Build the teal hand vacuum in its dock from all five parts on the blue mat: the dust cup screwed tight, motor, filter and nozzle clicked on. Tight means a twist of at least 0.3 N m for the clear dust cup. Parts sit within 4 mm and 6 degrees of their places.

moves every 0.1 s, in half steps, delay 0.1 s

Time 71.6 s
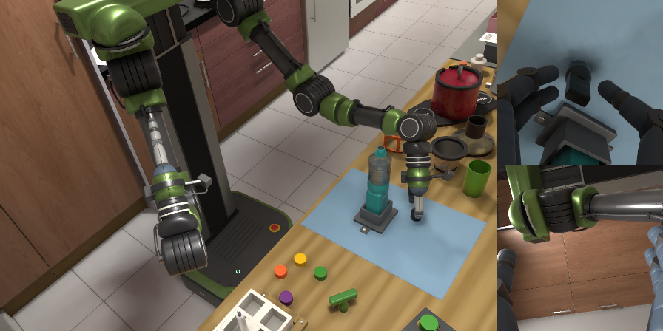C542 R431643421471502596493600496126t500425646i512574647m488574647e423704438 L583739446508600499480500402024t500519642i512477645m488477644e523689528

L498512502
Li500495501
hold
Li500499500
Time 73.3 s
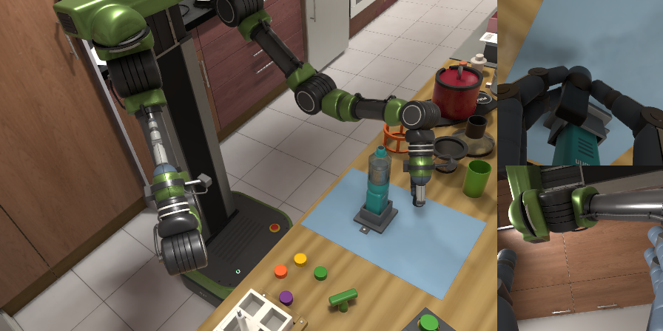C542 R431643421471502596493600496126t500425646i512574647m488574647e423704438 L583723446508600499478501402019t500517643i512481646m488481645e525686526

L498374504502502502500
L498374504502504502500
L496372502502504502500
L490370505502504502500
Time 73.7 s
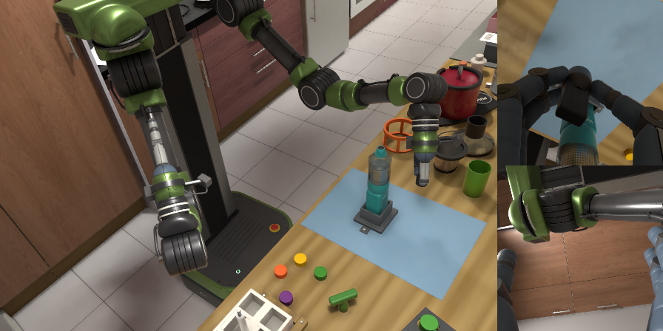C542 R431643421471502596493600496126t500425646i512574647m488574647e423704438 L583703446507600500476501403019t500517643i512481646m488481645e528678522

L484368505504504502500
L475364508504504502500
L457370510504506502500
L431380514504506504500
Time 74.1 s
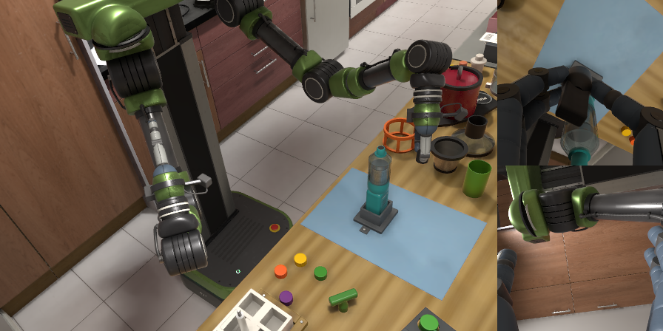C542 R431643421471502596492600496126t500425646i512574647m488574647e423704438 L579682447506600501474503403019t500517643i512481646m488481645e530670518

L403410518504508504500
L383446522504508504500
L387480522504508504500
L409504518
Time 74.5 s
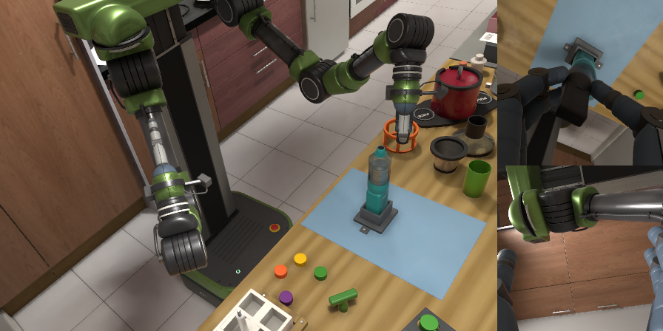C542 R431643421471502596493600496126t500425646i512574647m488574647e423704438 L563671449505600503470504405019t500517643i512481646m488481645e525671515

L441510513
L471510508502502502500
Lt500474487i500526488m500525489
hold
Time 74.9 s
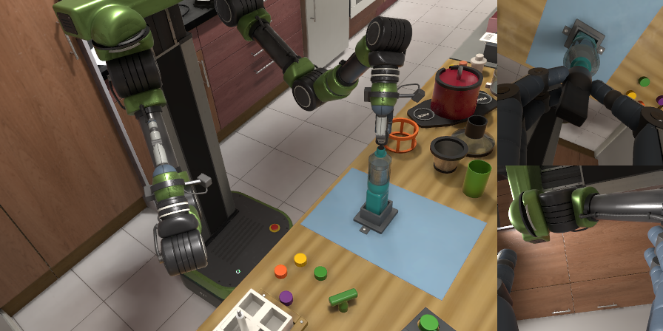C542 R431643421471502596492600496126t500425646i512574647m488574647e423704438 L556672450504600504468505405019t500517643i512481646m488482645e522675515

hold
hold
L498504502500496496500
L498512500499494492500
L496524500501494490500
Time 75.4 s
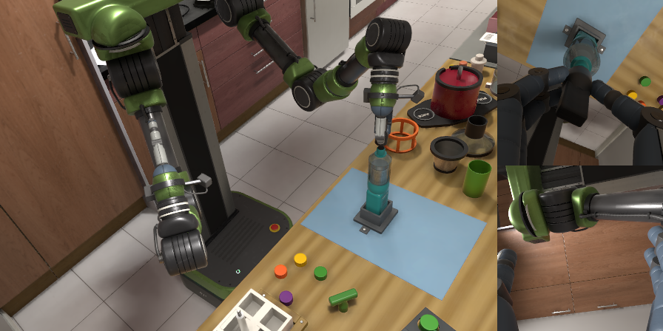C542 R431643421471502596493600496126t500425646i512574647m488574647e423704438 L556673450505600504470506405019t500517643i512481646m488482645e521676515

L498534500
L498540502
L500540502
L500540504
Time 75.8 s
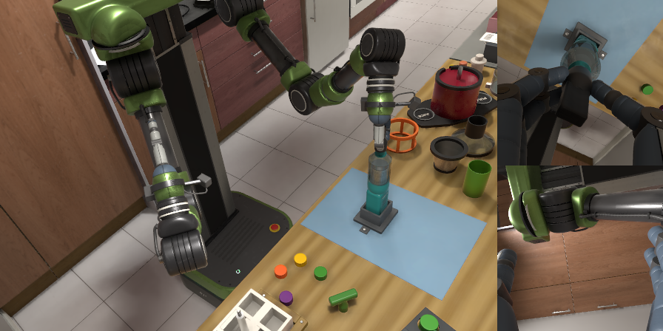C542 R431643421471502596493600496126t500425646i512574647m488574647e423704438 L556678450508600505471507404019t500517643i512481646m488482645e519680516

L498542504
L498548502
L500550502t500472485i500524490m500524490
L500548502
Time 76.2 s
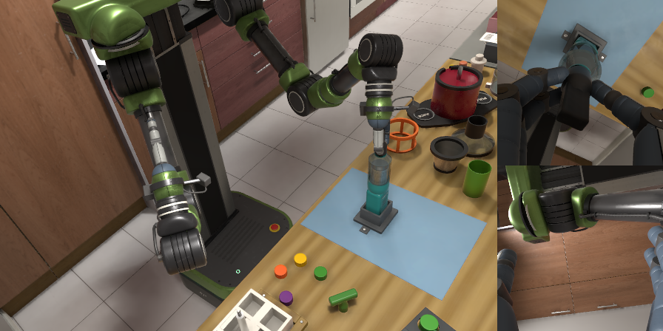C542 R430643421471502596493600496126t500425646i512574647m488574647e423704438 L556681450510599504471507404018t500516642i512481645m488482645e518682517

hold
hold
hold
L500528504
L500518504
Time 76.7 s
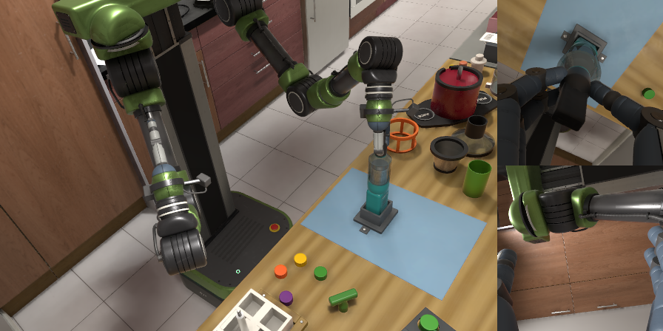C542 R430643421471502596493600496126t500425646i512574647m488574647e423704438 L556682450510599504471507404018t500515641i512480645m488481645e518682517

L501508506
L501500506500500502500
L501500506
hold
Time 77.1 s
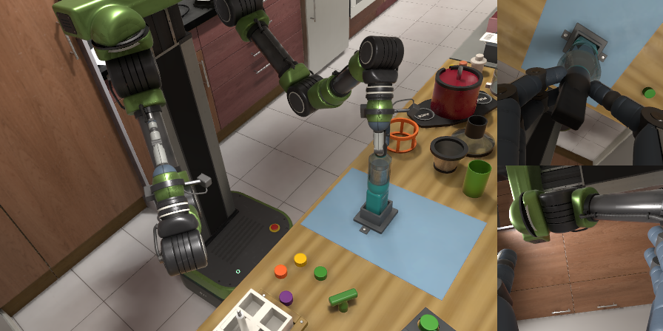C542 R431643421471502596493600496126t500425646i512574647m488574647e423704438 L556681450509599505471507404018t500515641i512479646m488480645e518681517

hold
L498500504t500480491i500520493m500520493
Lt500493497i500507498m500507498
Lt500501500i500499500m500499500
L498498504t500502500i500498500m500498500
L496492504498502496500t500502500i500497500m500497500
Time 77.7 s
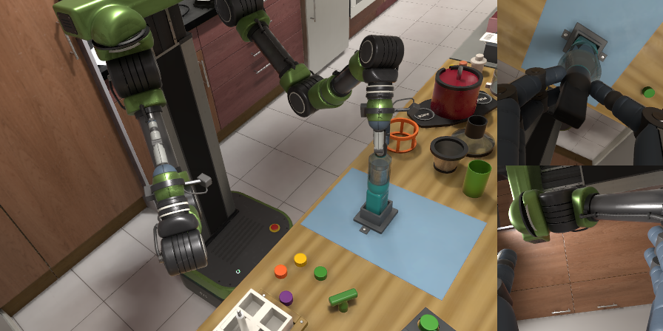C542 R431643421471502596493600496126t500425646i512574647m488574647e423704438 L556681450509600505471507404023t500518642i512477646m488479646e518681517

L493482507495502488500t500503500i500496500m500496500
L485462509492502477500t500515502i500487500m500486500
L473444512489502463500t500525503i500482500m500480501
L453432516486504451500t500521503
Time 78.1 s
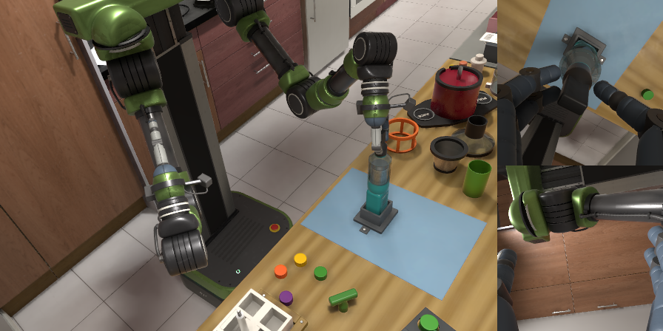C542 R431643421471502596492600496126t500425646i512574647m488574647e423704438 L554677450519598501471507405047t500531644i512467646m488467646e516683516

L436430521483504445500
L424436526483504445500t500505500i500496500
L424446528484504449500t500502500
L438460525488502459500
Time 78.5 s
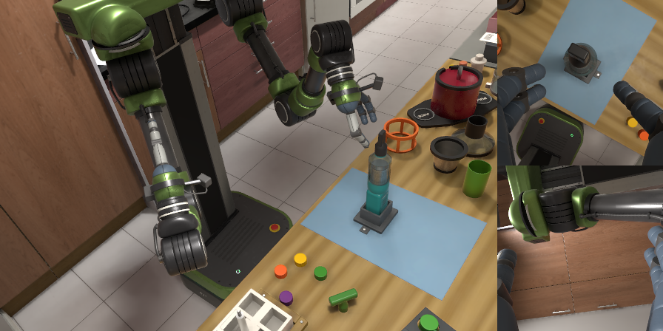C542 R431643421471502596493600496126t500425646i512574647m488574647e423704438 L544666453547588492471507405069t500544645i512458646m488457647e504689515

L456474520492502471500
L475484512
hold
hold
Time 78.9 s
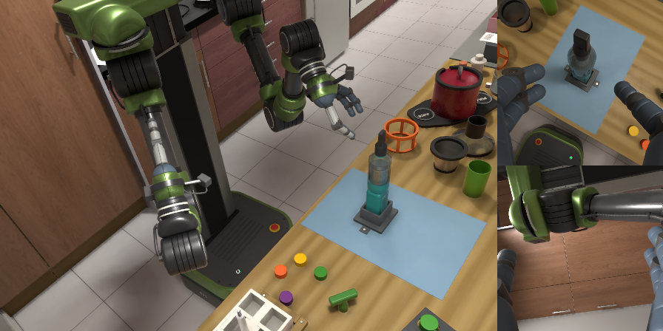C542 R431643421471502596493600496126t500425646i512574647m488574647e423704438 L539663455557581488471507405069t500544645i512458646m488457647e498693516

hold
hold
hold
hold
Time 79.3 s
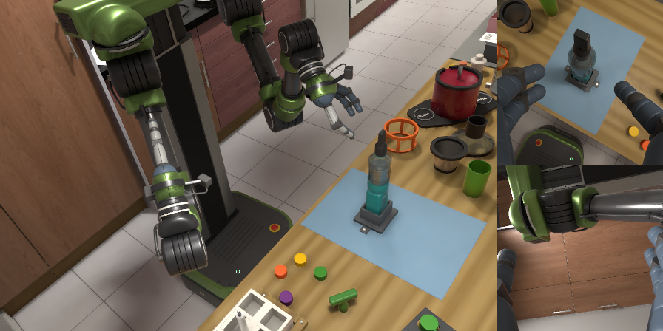C542 R431643421471502596493600496126t500425646i512574647m488574647e423704438 L539663455558581489471507405069t500544645i512458646m488457647e498693516

hold
hold
hold
hold
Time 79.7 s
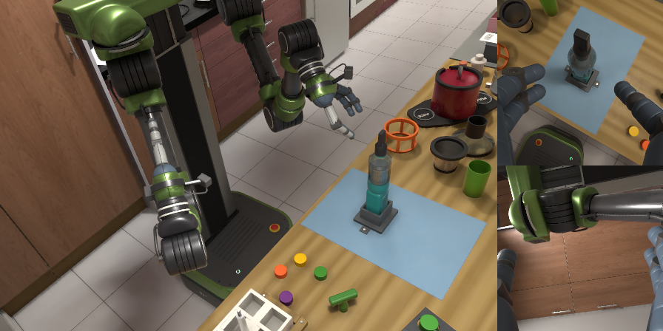C542 R431643421471502596493600496126t500425646i512574647m488574647e423704438 L539663455558581489471507405069t500544645i512458646m488457647e498693516

done
